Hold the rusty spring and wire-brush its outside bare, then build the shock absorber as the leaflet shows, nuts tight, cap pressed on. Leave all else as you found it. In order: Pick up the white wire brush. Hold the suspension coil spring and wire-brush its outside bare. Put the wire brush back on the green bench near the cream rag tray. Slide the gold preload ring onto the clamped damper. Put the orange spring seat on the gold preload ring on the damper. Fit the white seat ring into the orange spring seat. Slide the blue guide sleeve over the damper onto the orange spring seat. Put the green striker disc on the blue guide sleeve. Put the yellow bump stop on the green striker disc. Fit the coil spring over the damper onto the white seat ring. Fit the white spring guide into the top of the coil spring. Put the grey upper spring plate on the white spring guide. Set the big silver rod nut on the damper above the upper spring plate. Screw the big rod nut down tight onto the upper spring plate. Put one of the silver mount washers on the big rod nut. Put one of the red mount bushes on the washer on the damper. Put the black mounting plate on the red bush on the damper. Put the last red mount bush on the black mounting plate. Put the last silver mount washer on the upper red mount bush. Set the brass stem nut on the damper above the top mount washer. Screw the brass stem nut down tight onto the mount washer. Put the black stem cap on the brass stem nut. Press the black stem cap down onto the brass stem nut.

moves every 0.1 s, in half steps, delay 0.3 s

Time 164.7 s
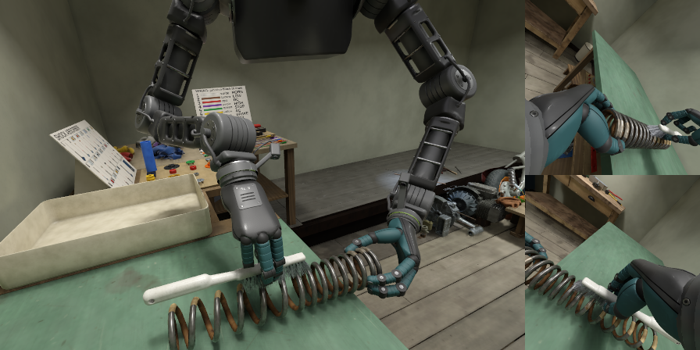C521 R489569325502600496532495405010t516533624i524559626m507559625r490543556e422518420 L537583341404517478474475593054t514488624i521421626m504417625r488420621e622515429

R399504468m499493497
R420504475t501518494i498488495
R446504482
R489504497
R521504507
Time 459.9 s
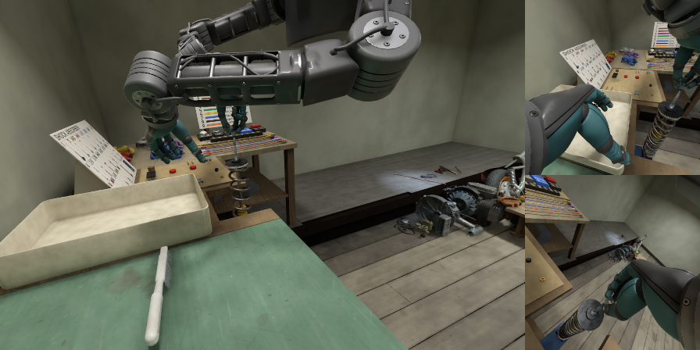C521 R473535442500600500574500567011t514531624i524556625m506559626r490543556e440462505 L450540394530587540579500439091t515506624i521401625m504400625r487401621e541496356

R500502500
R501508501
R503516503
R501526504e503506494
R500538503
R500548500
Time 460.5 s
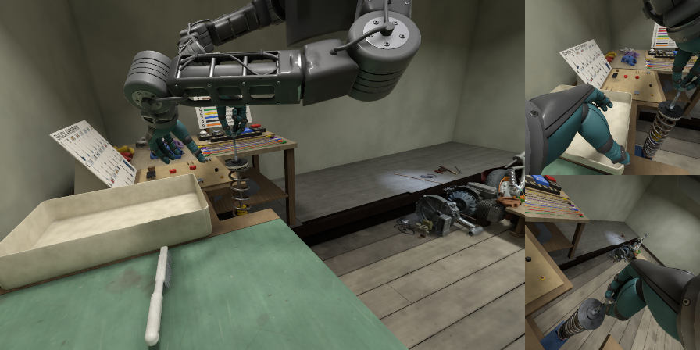C521 R473537442500600500574500567011t514531624i524556625m506559626r490543556e440463506 L449540394530587540579500439091t515506624i521401625m504400625r487401621e541496356

R500554500
R500544500
R500528500500500500500
R500512500
hold
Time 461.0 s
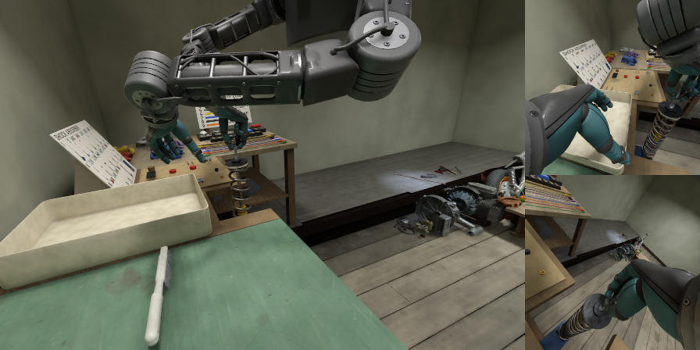C521 R473549443500600500574500567011t514531624i524556625m506559626r490543556e443468504 L449540394530587540579500439091t515506624i521401625m504400625r487401621e541496356

hold
R499506499
R497514500
R500516500
R500514500
Rt501513497m500490496
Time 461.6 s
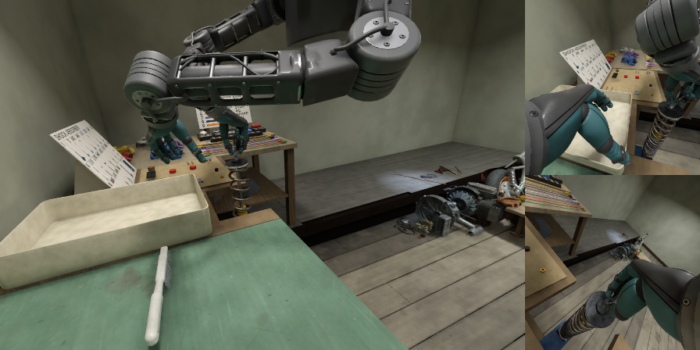C521 R473551443500600500574500567011t514531624i524556625m506559626r490543556e443469503 L449540394530587540579500439091t515506624i521401625m504400625r487401621e541496356

R499504499t501514496
Rt501515496i499494498m500489495
Rt501517495
R500502500500504500500t502519494i498492497m499487494
R499502499500526500500t502520493e496500516
R499502499500552500500
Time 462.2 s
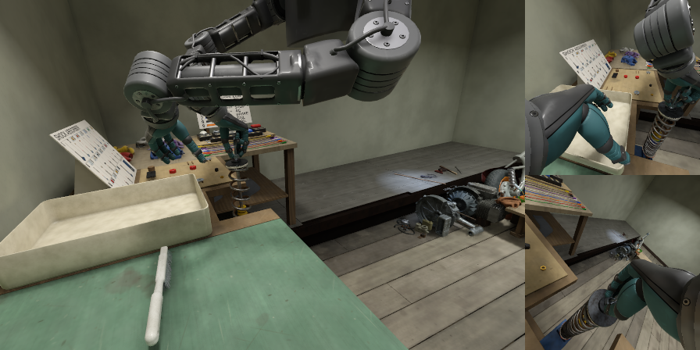C521 R473553443500600500574500567011t514531625i524556625m507559626r490543556e444470503 L449540394530587540579500439091t515506624i521401625m504400625r487401621e541496356

R500502497499580501500
R500502497499600501500e495514586
R500502497500610500500
R500502494500612500500e502504599
R499504496499610501500
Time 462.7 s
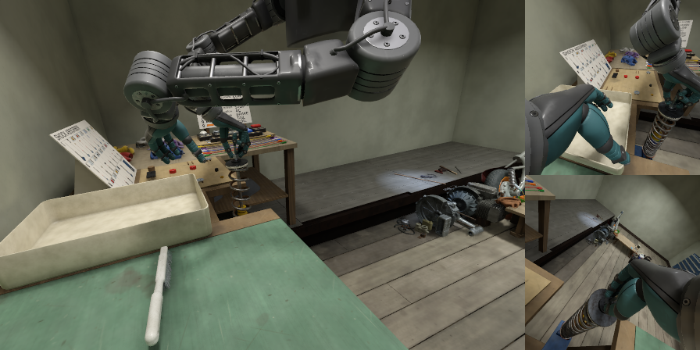C521 R473553443499600500598501519011t515531624i524556625m507559626r490543556e442472516 L449540394530587540579500439091t515506624i521401625m504400625r487401621e541496356

R497504494497608500500
R497502494497602500500e519508579
R497502494497594500500e540536575
R497502494497590500500e566566573
R497502494497588500500e583580565
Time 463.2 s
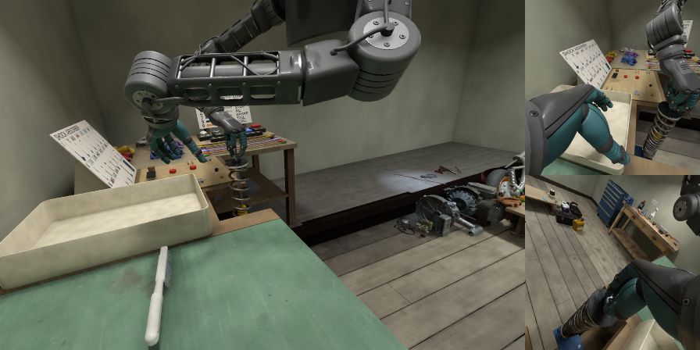C521 R473553442500600501569501428011t516531624i524556625m507558625r490543556e445473540 L450540394530587540579500439091t515506624i521401625m504400625r487401621e541496356

R496504496499588501500t499522493
R496504496500592500500
R494502497499598501500
R494502497500604503500
R494502497500610503500i499495498m498490495
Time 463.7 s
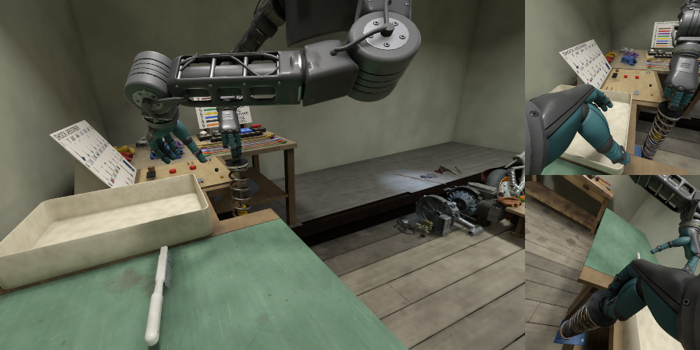C521 R473554441501600501494501400011t515530625i523554625m507557625r490543556e464491554 L449540394530587540579500439091t515506624i521401625m504400625r487401621e541496356

R493502499500614503500
R494502500500614503500
R493502501500614503500e593556418
R494502503500612503500
R496500501500600503500
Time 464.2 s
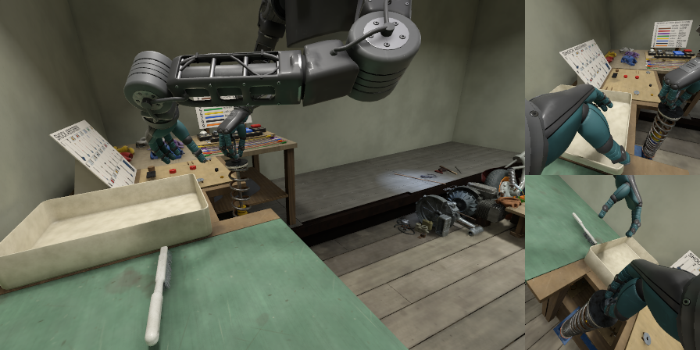C521 R472554441501600500418501443010t514530625i523554624m506557625r490543556e485507549 L450540394531587540579500439091t515506624i521401625m504400625r487401621e541496356

R497500503500580503500
R497500503501552501500e527506451
Rt503522493m500488495
Rt503519494i499497499m500489495
Rt503521493i499496498m500488494
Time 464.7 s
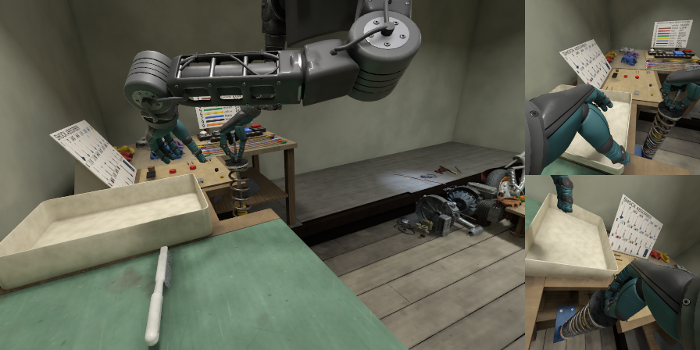C521 R471554442500600500404500528010t513531625i523554624m506558625r490543556e507517525 L450540394531587540579500439091t515506624i521401625m504400625r487401621e541496356

Ri499495498
Rt501510497i499498499m500494497
Rt499500500i500500501m499500500
Rt500498500i500502500m499503500
Rt500496500i500504500m500505500
Rt501492499i501515500m500512500r500499503
Rt501492499i500514500m500509500r500499505
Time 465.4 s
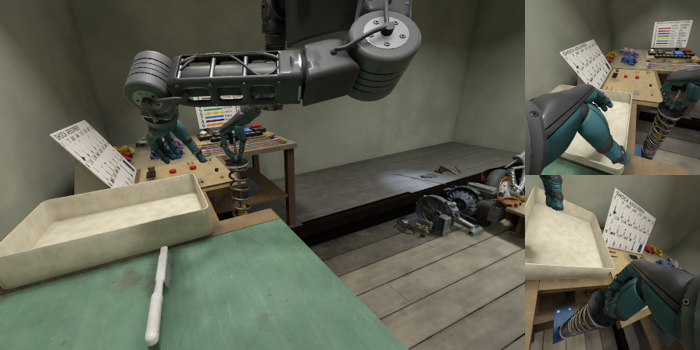C521 R471554442500600500405500530013t513529625i523555625m506559625r490543556e507517524 L449540394530587540579500439091t515506624i521401625m504400625r487401621e541496356

Rt501497499i500510500m500506500r500499506
Rt501501500r500499506
Rr500499505
Rr500499504
R501502499500484500500t500501500
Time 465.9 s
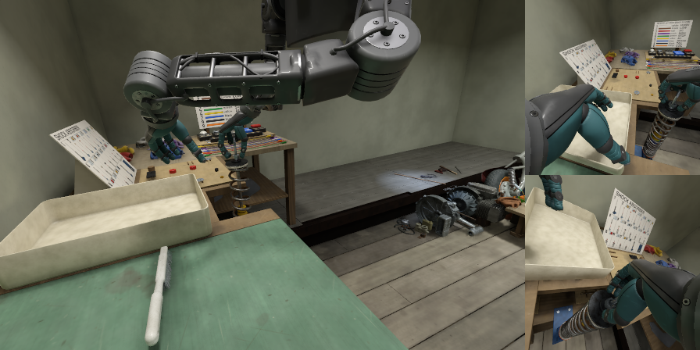C521 R471554442500600500405500530033t514521624i524569625m506570625r490542561e507517524 L449540394530587540579500439091t515506624i521401625m504400625r487401621e541496356

R501504499500458500500i500500501
R500502500500426500500
R501502499500400500500e425472593
R501500499499386499500
R501500499500382497500
